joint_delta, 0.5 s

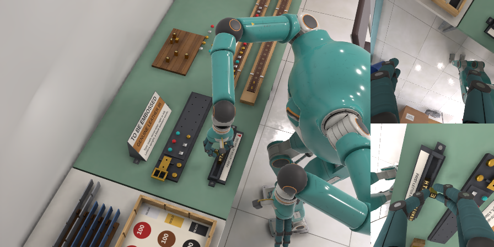R joints 139 19 -96 81 112 -74 85, 445 139 82, 3 -2 -100, 100 1 3, 8, tips 0 -13 145, 12 11 146, -12 14 147. L joints -22 95 79 109 -72 115 -66, 330 480 234, 0 0 -100, 0 -100 0, 126, tips 0 75 145, 12 -74 147, -12 -74 147. Torso joints 367. Base. Camera 634 978 1394, -5 -60 -80, -100 9 0

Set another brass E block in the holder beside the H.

R494450496461494512506492t500503499i500500500m500497499 B500500500
